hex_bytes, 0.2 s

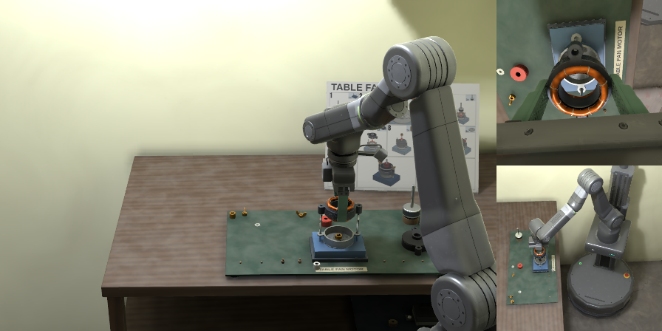R 211 980 1676, 0 100 0, 1 0 -100, 74. Camera 1965, 0 46 89, 100 0 0

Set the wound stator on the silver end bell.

80080485B8008008006C0
